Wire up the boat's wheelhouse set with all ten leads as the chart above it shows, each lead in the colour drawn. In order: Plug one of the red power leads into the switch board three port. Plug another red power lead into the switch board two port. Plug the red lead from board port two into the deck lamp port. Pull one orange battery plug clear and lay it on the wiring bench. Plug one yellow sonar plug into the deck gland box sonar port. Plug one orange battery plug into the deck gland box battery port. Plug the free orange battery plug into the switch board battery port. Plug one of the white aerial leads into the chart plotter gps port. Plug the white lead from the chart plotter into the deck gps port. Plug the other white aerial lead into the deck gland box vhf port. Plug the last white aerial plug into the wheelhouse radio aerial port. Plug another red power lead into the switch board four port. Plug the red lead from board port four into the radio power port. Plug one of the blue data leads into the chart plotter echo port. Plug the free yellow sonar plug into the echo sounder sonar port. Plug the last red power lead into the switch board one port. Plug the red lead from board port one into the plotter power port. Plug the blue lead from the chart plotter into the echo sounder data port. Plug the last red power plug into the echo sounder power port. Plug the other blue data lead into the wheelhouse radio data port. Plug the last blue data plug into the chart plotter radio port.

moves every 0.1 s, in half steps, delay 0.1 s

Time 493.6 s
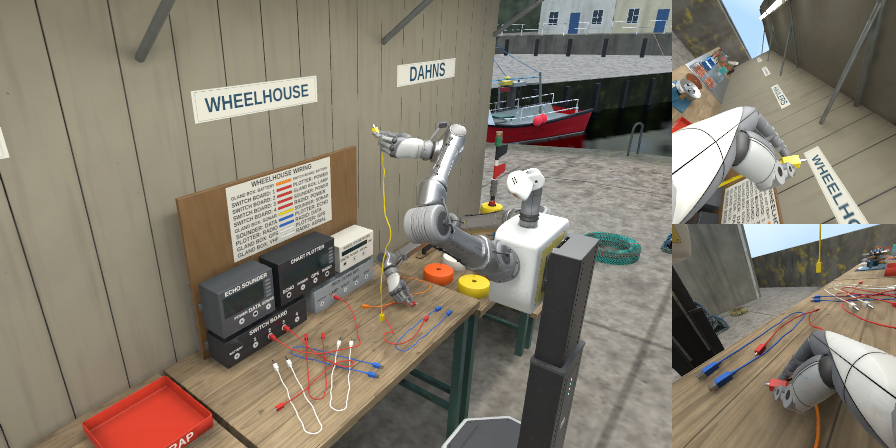C522 R577786709563574476464501407001t517540633i517564636m507549567r489547560e626709743 L532579632426479564566500575001t517462633i518438634m507452567r489454560e560624547

Rt505538480 Lt499463482
Rt505538480 Lt499463482
Rt505538480 Lt499463482
Rt505538480 Lt500463482
Rt505538480 Lt500463482
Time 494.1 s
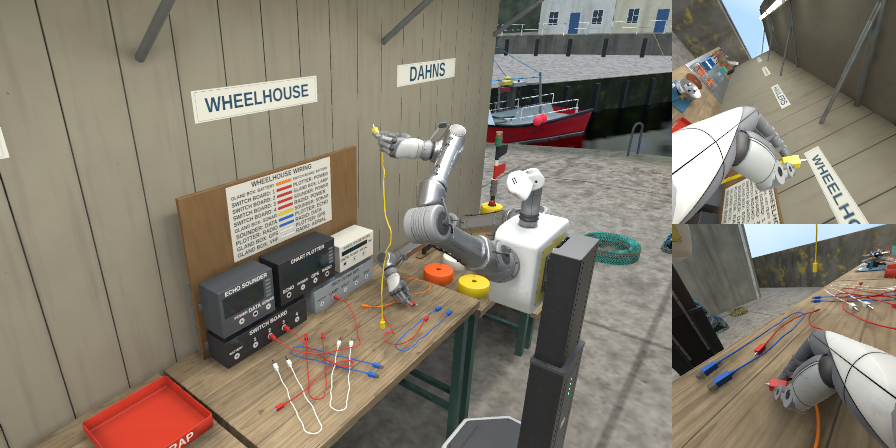C522 R577786709562574476464500407000t517540633i517564636m507549567r489547560e626709743 L532579632426479564566500575001t517462633i518438634m507452567r489454560e560624547

Rt505538480 Lt500463482
Rt505538480 Lt500463482
Rt505538480 Lt500463482
Rt505538480 Lt500463482
Rt505538480 Lt500463481
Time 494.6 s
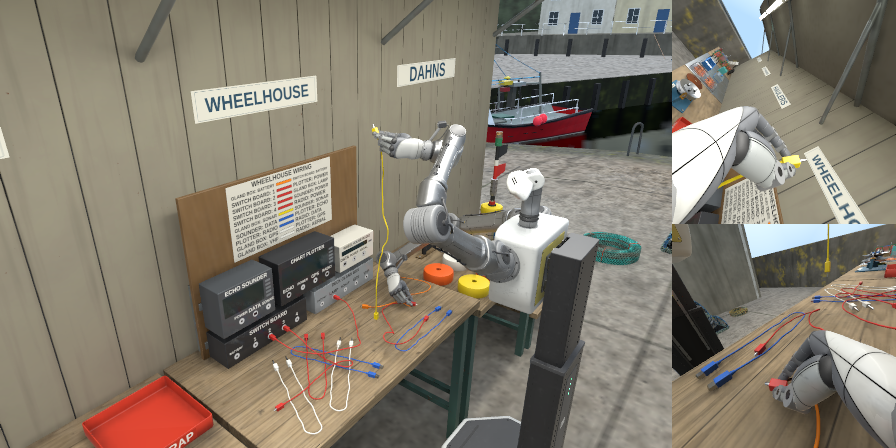C522 R577786709563574476464500407000t517540633i517564636m507549567r489547560e626709743 L532579632426479564566500575001t517462633i518438634m507452567r489454560e560624547

Rt505538480 Lt500463481
Rt505538480 Lt500463482
Rt505538480 Lt500463482
Rt505538480 Lt500463482
Rt505538480 Lt500463482
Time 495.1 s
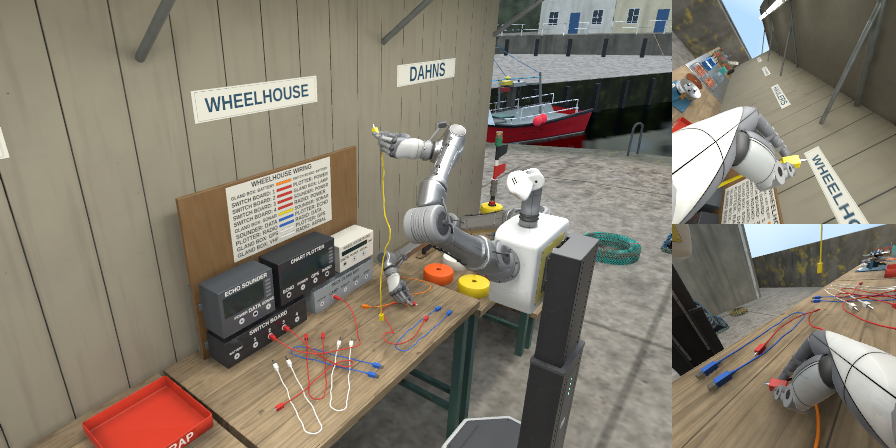C522 R577786709563574476464500407000t517540633i517564636m507549567r489547560e626709743 L532579632426479564566500575001t517462633i518438634m507452567r489454560e560624547

Rt505538480 Lt500463481
Rt505538480 Lt500463481
Rt505538480 Lt500463482
Rt505538480 Lt500463482
Rt505538480 Lt500463481
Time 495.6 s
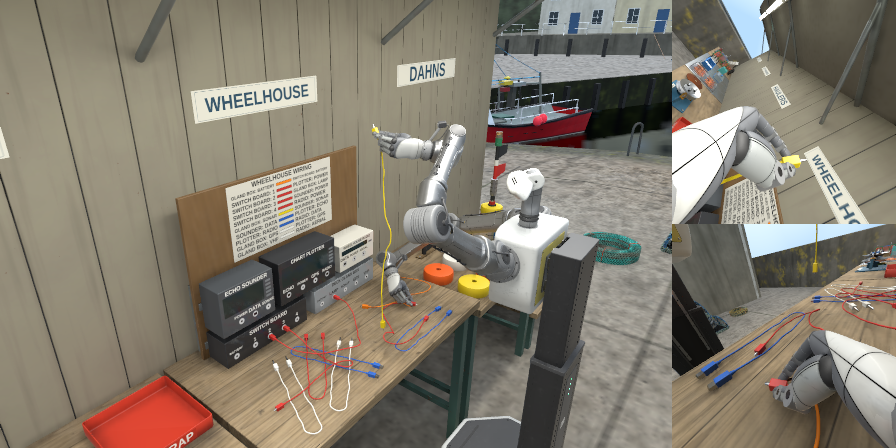C522 R577786709563574476464500407000t517540633i517564636m507549567r489547560e626709743 L532579632426479564566500575001t517462633i518438634m507452567r489454560e560624547

Rt505538480 Lt500463481
Rt505538480 Lt500463481
Rt505538480 Lt500463482
Rt505538480 Lt500463482
Rt505538480 Lt500463482
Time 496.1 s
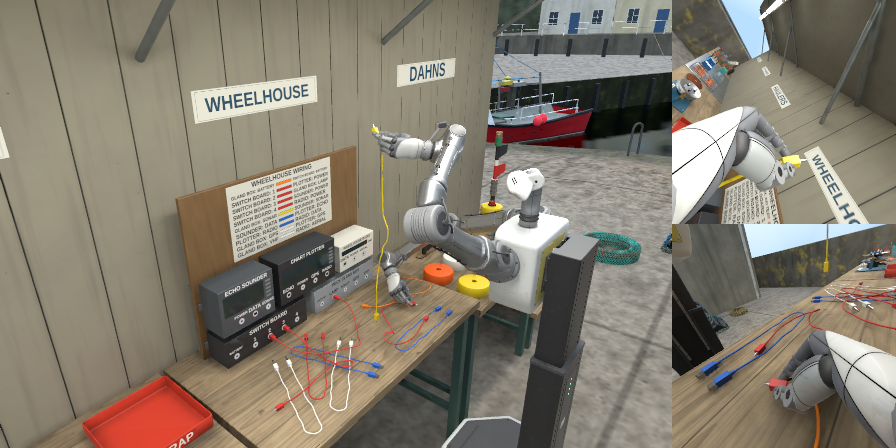C522 R577786709563574476464500407000t517540633i517564636m507549567r489547560e626709743 L532579632426479564566500575001t517462633i518438634m507452567r489454560e560624547

Rt505538480 Lt501463481
Rt505538480 Lt501463481
Rt505538480 Lt501463482
Rt505538480 Lt501463482
Rt505538480 Lt501463482
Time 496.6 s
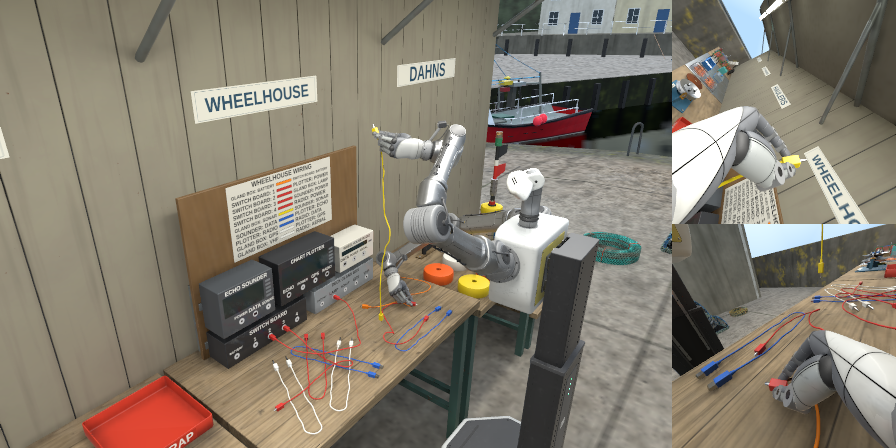C522 R577786709563574476464500407000t517540633i517564636m507549567r489547560e626709743 L532579632426479564566500575001t517462633i518438634m507452567r489454560e560624547

Rt505538480 Lt501463482
Rt505538480 Lt501463482
Rt505538480 Lt501463482
Rt505538480 Lt501463482
Rt505538480 Lt501463482
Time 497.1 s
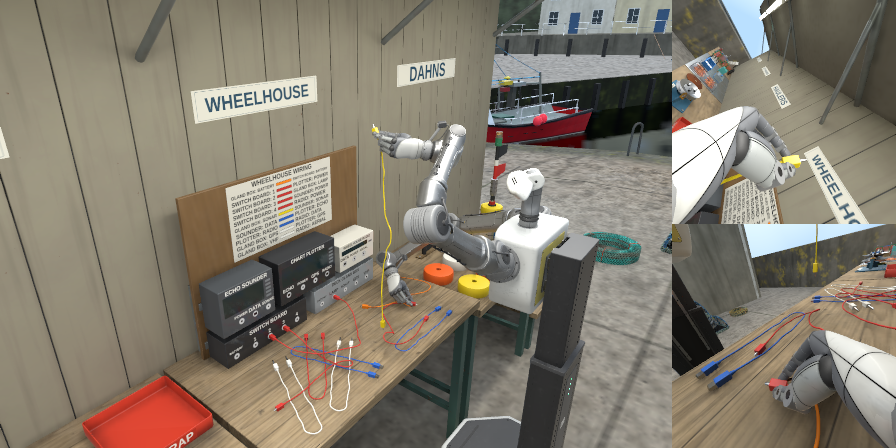C522 R577786709563574476464500407000t517540633i517564636m507549567r489547560e626709743 L532579632426479564566500575001t517462633i518438634m507452567r489454560e560624547

Rt505538480 Lt501463482
Rt505538480 Lt501463482
Rt505538480 Lt501463482
Rt505538480 Lt501463482
Rt505538480 Lt501463482
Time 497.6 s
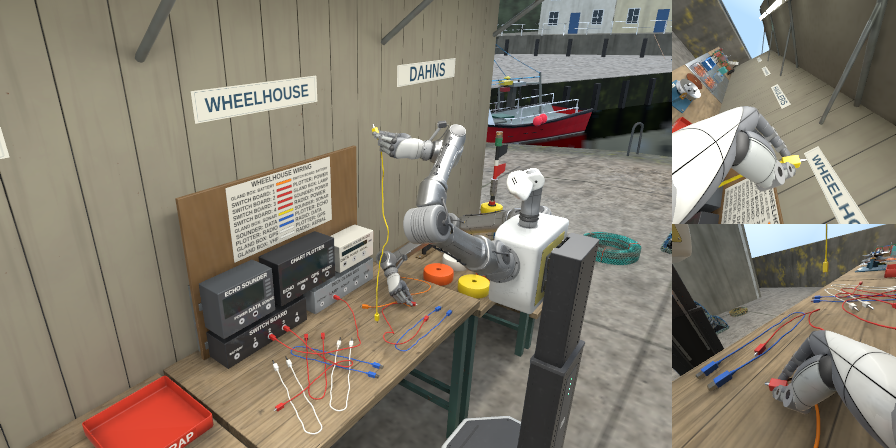C522 R577786709563574476464500407000t517540633i517564636m507549567r489547560e626709743 L532579632426479564566500575001t517462633i518438634m507452567r489454560e560624547

Rt505538480 Lt501463482
Rt505538480 Lt501463482
Rt505538480 Lt501463482
Rt505538480 Lt501463482
Rt505538480 Lt501463482
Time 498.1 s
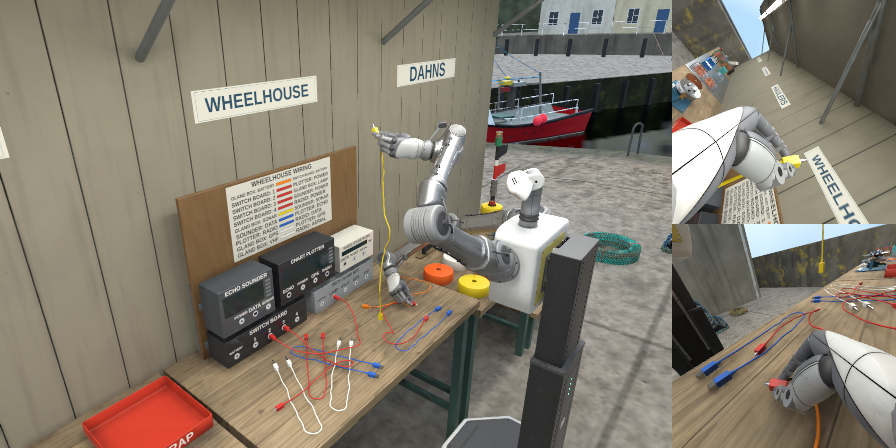C522 R577786709563574476464500407000t517540633i517564636m507549567r489547560e626709743 L532579632426479564566500575001t517462633i518438634m507452567r489454560e560624547

Rt505538480 Lt501463482
Rt505538480 Lt501463482
Rt505538480 Lt502463482
Rt505538480 Lt502463482
Rt505538480 Lt502463482
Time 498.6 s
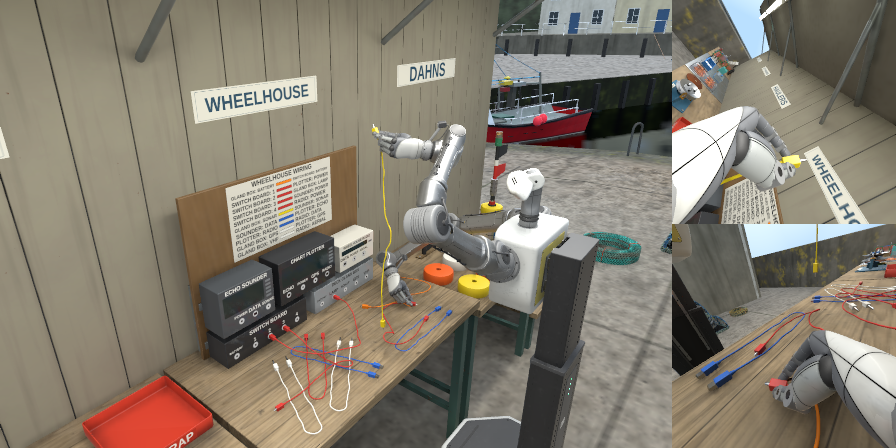C522 R577786709563574476464500407000t517540633i517564636m507549567r489547560e626709743 L532579632426479564566500575001t517462633i518438634m507452567r489454560e560624547

Rt505538480 Lt502463482
Rt505538480 Lt502463482
Rt505538480 Lt502463482i506537479
Rt505538480 Lt502463482
Rt505538480 Lt502463482
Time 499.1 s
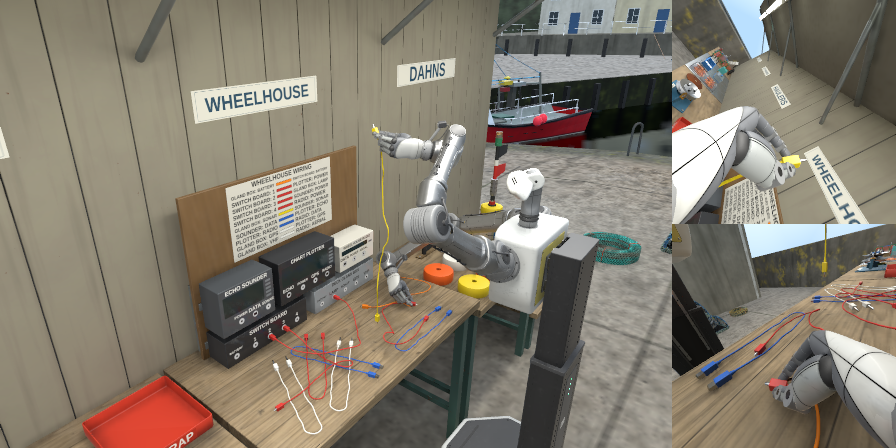C522 R577786709563574476464500407000t517540633i517564636m507549567r489547560e626709743 L532579632426479564566500575001t517462633i518437635m507452567r489454560e560624547

Rt505538480 Lt502463481i507537478
Rt505538480 Lt502463482
Rt505538480 Lt502463482
Rt505538480 Lt502463482
Rt505538480 Lt502463482
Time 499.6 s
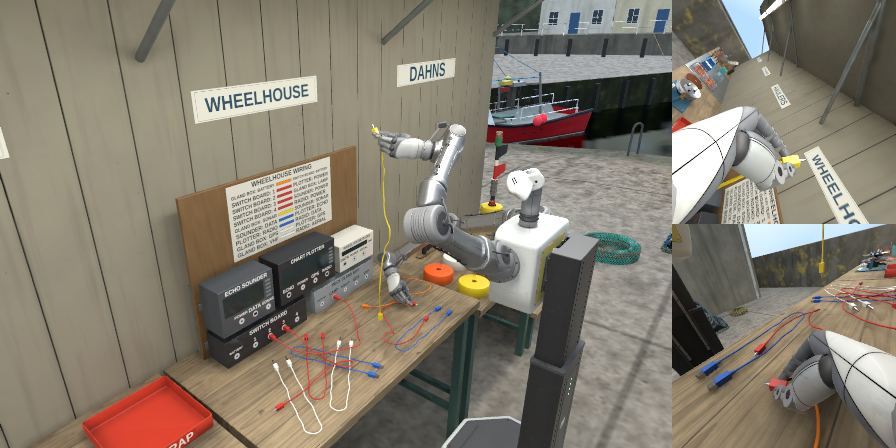C522 R577786709563574476464500407000t517540633i517564636m507549567r489547560e626709743 L532579632426479564566500575001t517462633i517437635m507452567r489454560e560624547

Rt505538480 Lt502463481
Rt505538480 Lt502463481
Rt505538480 Lt502463481
Rt505538480 Lt502463482
Rt505538480 Lt502463482
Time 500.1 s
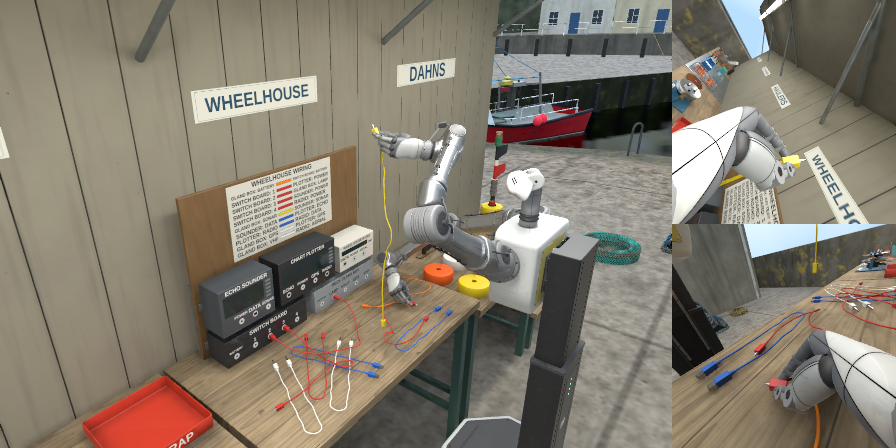C522 R577786709563574476464500407000t517540633i517564636m507549567r489547560e626709743 L532579632426479564566500575001t517462633i517437634m507452567r489454560e560624547

Rt505538480 Lt502463481
Rt505538480 Lt502463481
Rt505538480 Lt502463481
Rt505538480 Lt502463481
Rt505538480 Lt502463481
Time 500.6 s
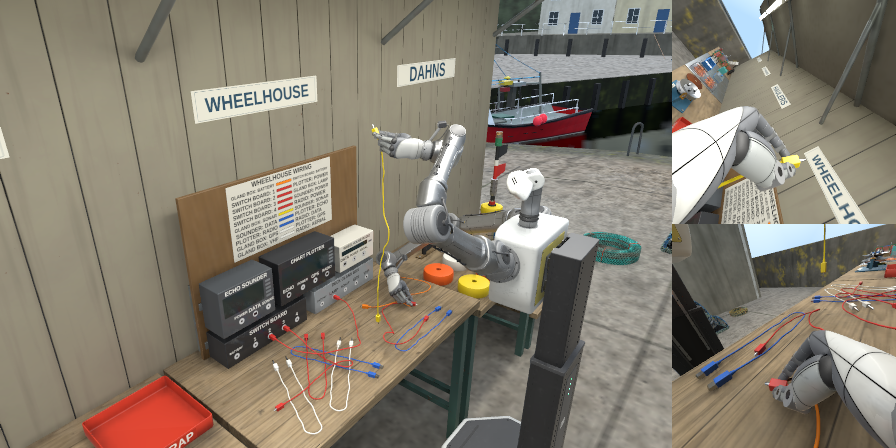C522 R577786709563574476464500407000t517540633i517564636m507549567r489547560e626709743 L532579632426479564566500575001t517462633i517437634m507452567r489454560e560624547

Rt505538480 Lt502463481
Rt505538480 Lt502463481
Rt505538480 Lt502463481
Rt505538480 Lt502463481
Rt505538480 Lt502463481
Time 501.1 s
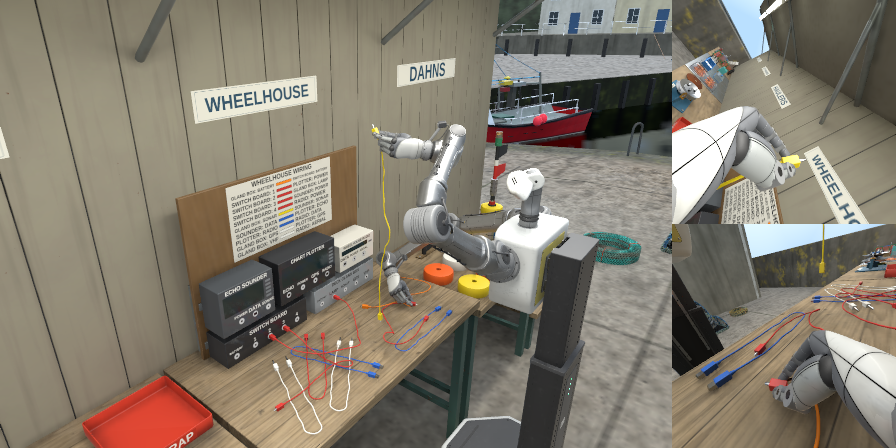C522 R577786709563574476464500407000t517540633i517564636m507549567r489547560e626709743 L532579632426479564566500575001t517462633i517437634m507452567r489454560e560624547

Rt505538480 Lt502463481
Rt505538480 Lt502463481
Rt505538480 Lt502463481
Rt505538480 Lt502463481
Rt505538480 Lt502463481
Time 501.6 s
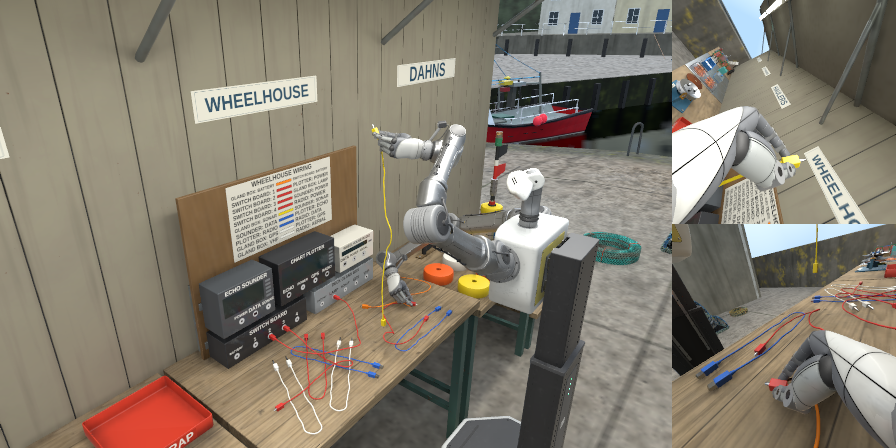C522 R577786709563574476464500407000t517540633i517564636m507549567r489547560e626709743 L532579632426479564566500575001t517462633i517437635m507452567r489454560e560624547

Rt505538480 Lt502463481
Rt505538480 Lt502463481
Rt505538480 Lt502463481
Rt505538480 Lt502463481
Rt505538480 Lt502463481
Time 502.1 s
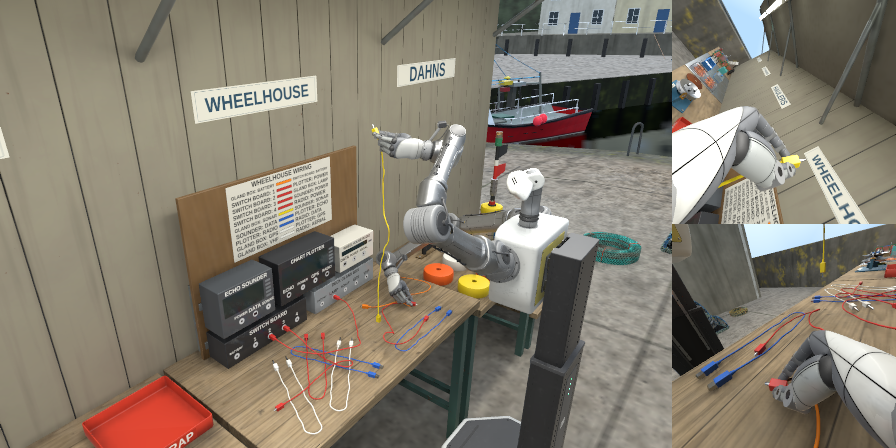C522 R577786709563574476464500407000t517540633i517564636m507549567r489547560e626709743 L532579632426479564566500575001t517462633i517437635m507452567r489454560e560624547

Rt505538480 Lt502463481
Rt505538480 Lt502463481
Rt505538480 Lt501463481
Rt505538480 Lt501463481
Rt505538480 Lt501463481
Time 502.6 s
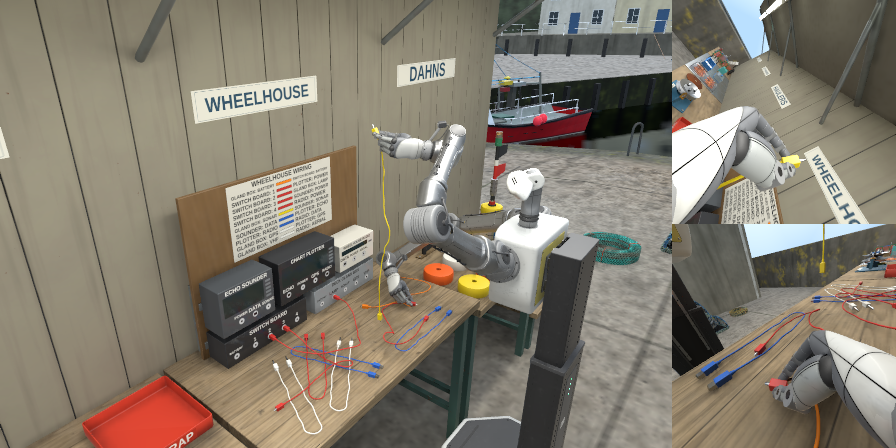C522 R577786709563574476464500407000t517540633i517564636m507549567r489547560e626709743 L532579632426479564566500575001t517462633i517437634m507452567r489454560e560624547

Rt505538480 Lt501463481
Rt505538480 Lt501463481
Rt505538480 Lt501463481
Rt505538480 Lt501463481
Rt505538480 Lt501463481
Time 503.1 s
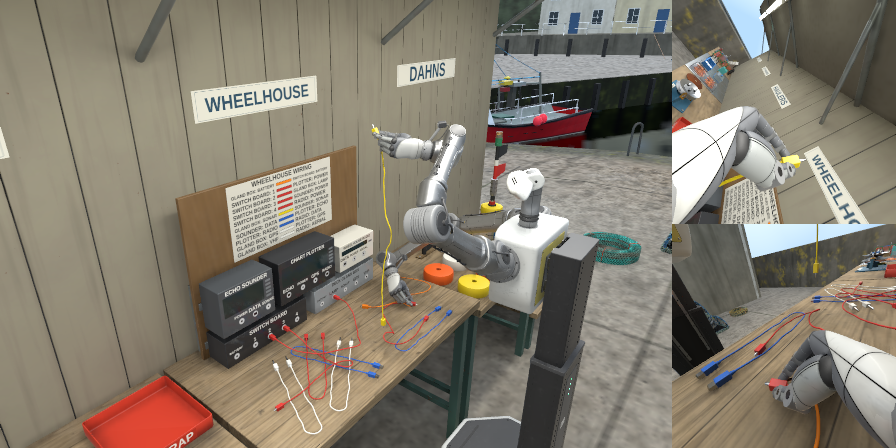C522 R577786709563574476464500407000t517540633i517564636m507549567r489547560e626709743 L532579632426479564566500575001t517462633i517437635m507452567r489454560e560624547

Rt505538480 Lt501463481
Rt505538480 Lt501463481
Rt505538480 Lt501463481
Rt505538480 Lt501463481
Rt505538480 Lt501463481
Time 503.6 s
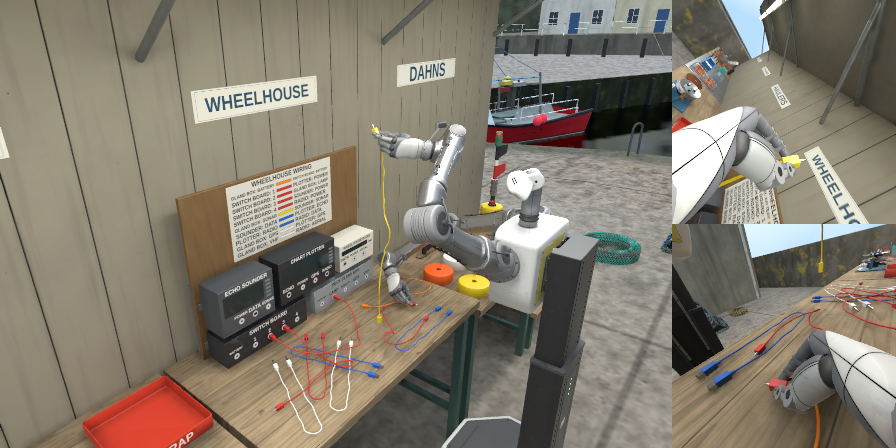C522 R577786709563574476464500407000t517540633i517564636m507549567r489547560e626709743 L532579632426479564566500575001t517462633i517437635m507452567r489454560e560624547

Rt505538480 Lt501463481
Rt505538480 Lt501463481
Rt505538480 Lt501463481
Rt505538480 Lt501463481
Rt505538480 Lt501463481
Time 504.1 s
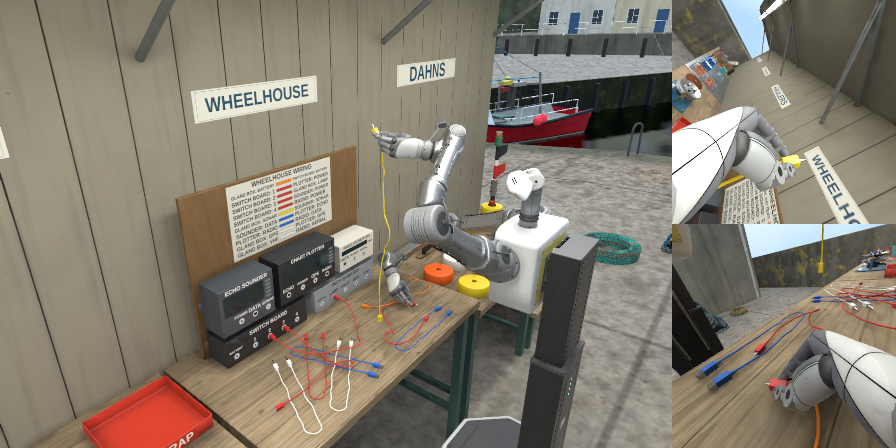C522 R577786709563574476464500407000t517540633i517564636m507549567r489547560e626709743 L532579632426479564566500575001t517462633i517437634m507452567r489454560e560624547

Rt505538480 Lt501463481
Rt505538480 Lt501463481
Rt505538480 Lt501463481
Rt505538480 Lt501463481
Rt505538480 Lt501463481
R502494501500502500500t505538480 Lt501463481
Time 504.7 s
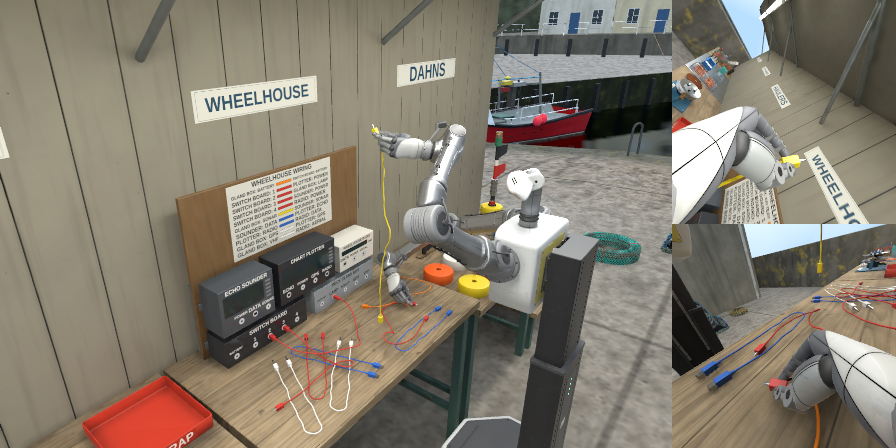C522 R577786709563574476464500407000t517540633i517564636m507549567r489547560e626709743 L532579632426479564566500575001t517462633i517437634m507452567r489454560e560624547

R498492501499504498500t505538480 Lt501463481
R489492507499506496500t505538480 Lt501463481
R483496509497508495500t505538480 Lt501463481
R478498510497510495500t505538480 Lt501463481
R480500511497510495500t505538480 Lt501463481
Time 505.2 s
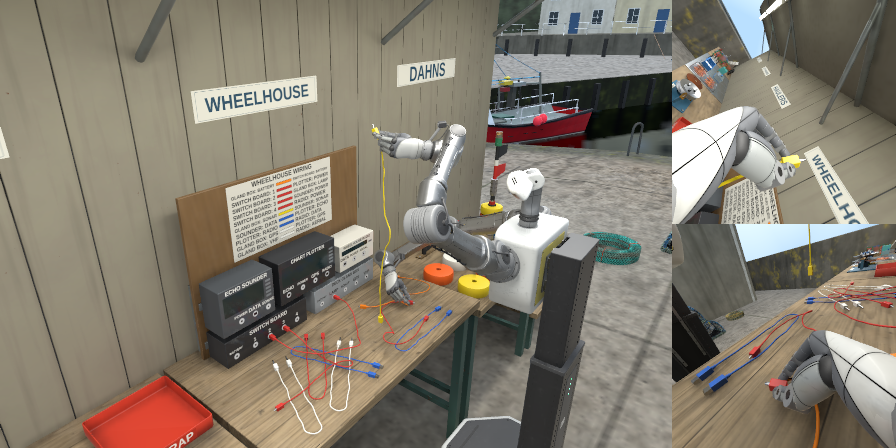C522 R572785711564572471458500409000t517540633i517564636m507549567r489547560e624714739 L532579632426479564566500575001t517462633i517437634m507452567r489454560e560624547

R486498506497508495500t505538480e482534450 Lt501463481
R491496503499506498500t505538480e481508467 Lt501463481
R495494503t505538480e487498481 Lt501463481
Rt505538480e495502490 Lt501463481
Rt505538480 Lt501463481
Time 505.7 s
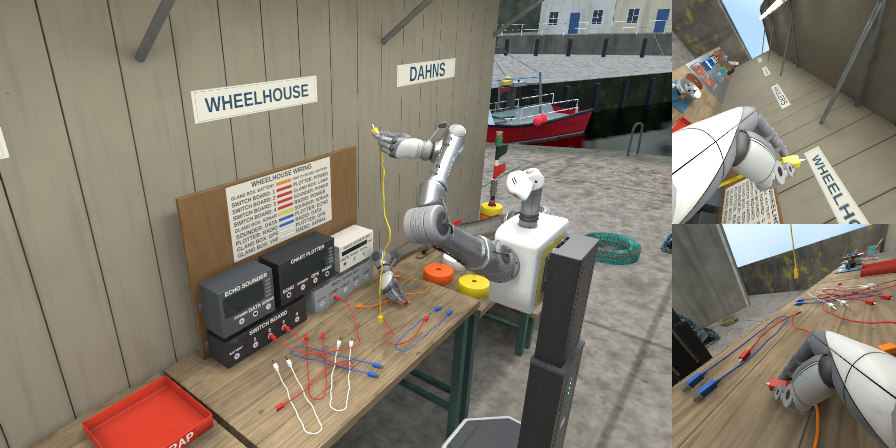C522 R569785712564570467454500411000t517540633i517564636m507549567r489547560e621717732 L532579632426479564566500575001t517462633i517437635m507452567r489454560e560624547

Rt505538480 Lt501463481
Rt505538480 Lt501463481
Rt505538480 Lt501463481
Rt505538480 Lt501463481
R515500498501500498500t505538480e506506506 Lt501463481
R525502495t505538480e516506524 Lt501463481
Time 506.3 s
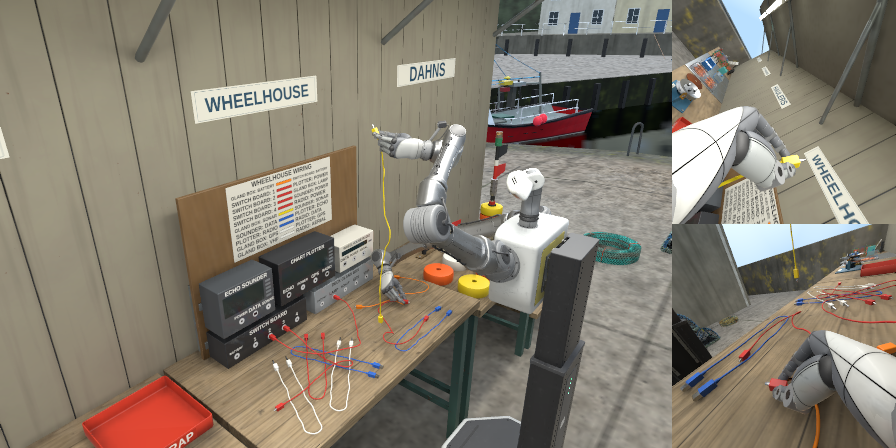C522 R569785712564570467454500411000t517540633i517564636m507549567r489547560e621717732 L532579632426479564566500575001t517462633i517437635m507452567r489454560e560624547

R531498495501496502500t505538480e526496544 Lt501463481
R536494492502494507500t505538480e533478556 Lt501463481
R543494490503494509500t505538480e531466562 Lt501463481
R548496487502494507500t505538480 Lt501463481
R548496487502494507500t505538480 Lt501463481
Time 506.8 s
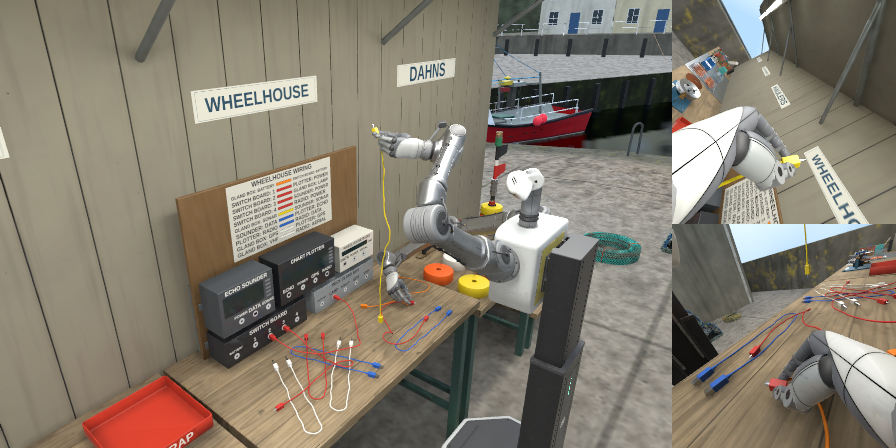C522 R577786711563573472458501409000t517540633i517564636m507549567r489547560e630710747 L532579632426479564566500575001t517462633i517437634m507452567r489454560e560624547

R548498487502494507500t505538480 Lt501463481
R543500490502494507500t504535482i508461478m500500501 Lt501463481
R531502493501494504500t502521491i505475489m500498503r500498503 Lt501463481
R518502495501496502500t499500499i501497498m499498509r500497507 Lt501463481
Rt498489501i499509500m499499507r500498506 Lt501463481
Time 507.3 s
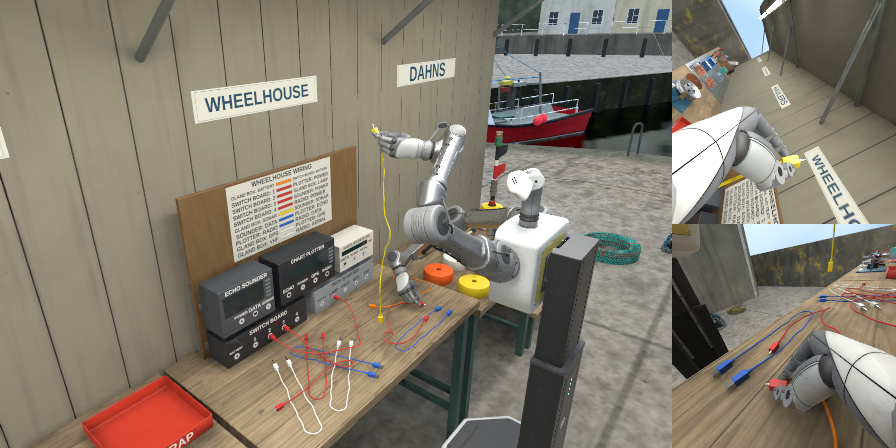C522 R586786708560576476463500407000t517539633i517564636m507548568r489546561e635705754 L532579632426479564566500575001t517462633i517437634m507452567r489454560e560624547

Rt498488501i499511500m500500505r500499506 Lt501463481
Rt498489501i499511500m500500502r500499505 Lt501463481
Rt499496500i499504500m500500502 Lt501463481
Rm500500502 Lt501463481
R504494501t500501500i500498500m500500502 Lt501463481
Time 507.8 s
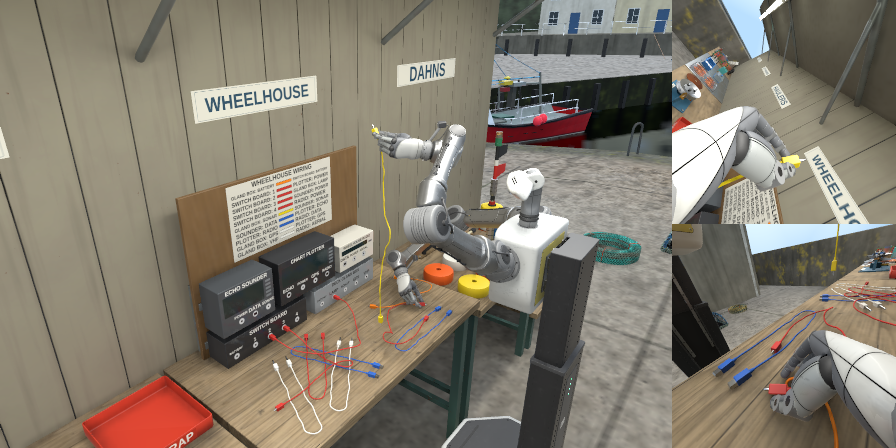C522 R587787708560576477463501407018t515527634i516575635m507547577r489543571e635705754 L532579632426479564566500575001t517462633i517437635m507452567r489454560e560624547

R504480501t500501500m500500502 Lt500463481
R501464502499500502500m500500502 Lt500463481
R496450505m500500502 Lt500463481
R491442510 Lt500463481
R485444516 Lt500463481
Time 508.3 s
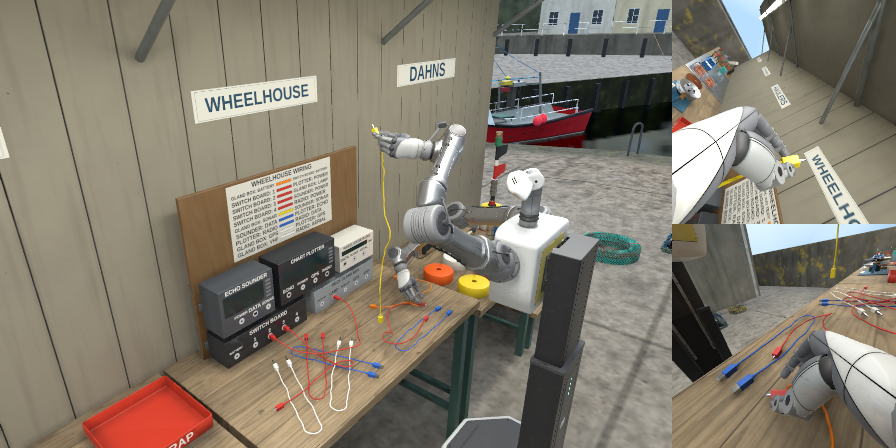C522 R587780709560577477464500407016t515528634i516574635m507547579r489543571e636700757 L532579632426479564566500575001t517462633i517437634m507452567r489454560e560624547

R485458514 Lt500463481
R491478508 Lt500463481
Lt500463481
R504498501 Lt500463481
Lt500463481
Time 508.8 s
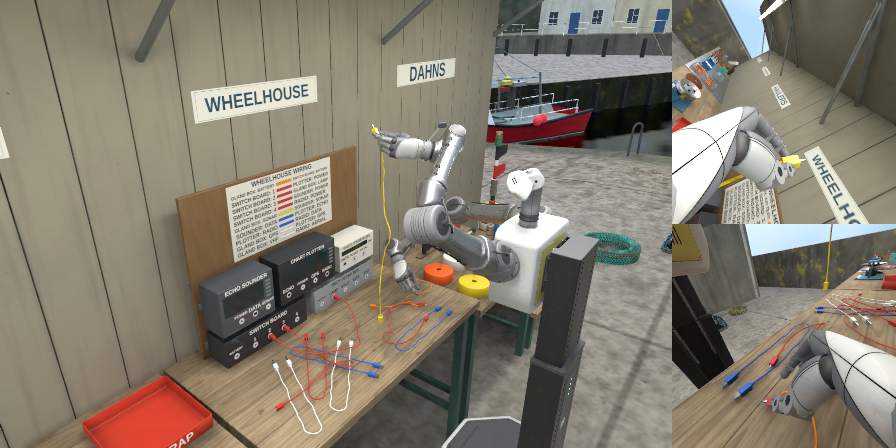C522 R583772711560577477463500407016t515528634i516574635m507547580r489543571e635695757 L532579632426479564566500575001t517462633i517437635m507452567r489454560e560624547

R506498502500494500500 Lt500463481
R508494509500478500500 Lt500463481
R512492514500462500500 Lt500463481
R515488519500450500500 Lt500463481
R518486522500440500500 Lt500463481
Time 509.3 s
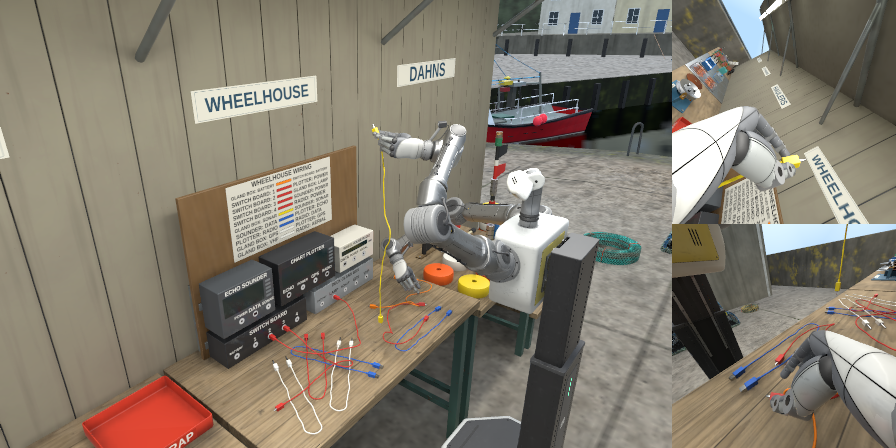C522 R585771714563577488482500402016t515528634i516574635m507547580r489543571e629695751 L532579632426479564566500575001t517462633i517437635m507452567r489454560e560624547

R521486525500436500500 Lt500463481
R521486525501436498500 Lt500463481
R520486523502436499500 Lt500463481
R515486519502436499500 Lt500463481
R507488512500436500500 Lt500463481
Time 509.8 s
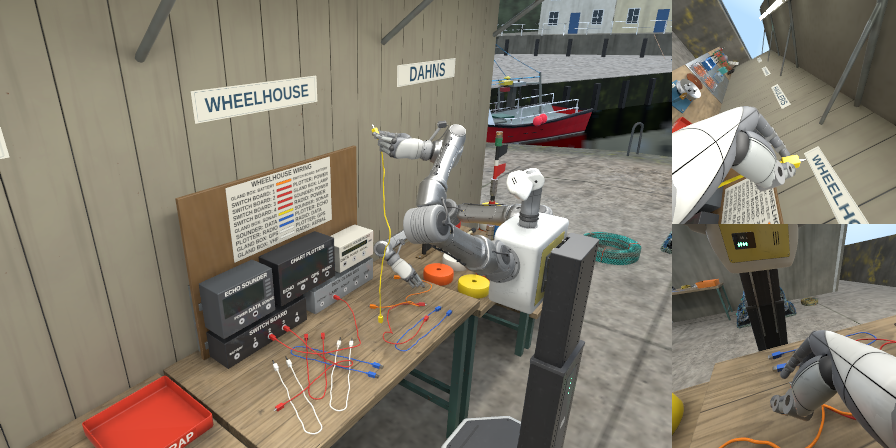C522 R589768722559577524537500407016t515528634i516574635m507547580r489543571e620691741 L532579632426479564566500575001t517462633i517437634m507452567r489454560e560624547

R498488506500434500500 Lt500463481
R493488502500434500500e463472445 Lt500463481
R491490501502436499500e467468444 Lt500463481
R493490502502436499500 Lt500463481
R493490502500436500500 Lt500463481
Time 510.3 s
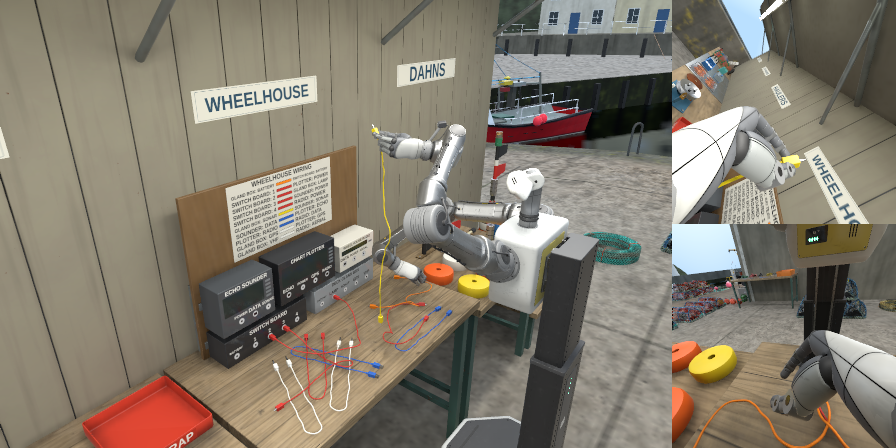C522 R587765725537576553582500443016t515528634i516574635m507547580r489543571e612682729 L532579632426479564566500575001t517462633i517437635m507452567r489454560e560624547

R493490502500438500500 Lt500463481
R490490499500438500500 Lt500463481
R481496492500436500500 Lt500463481
R474500484500438500500 Lt500463481
R468504475500438500500 Lt500463481
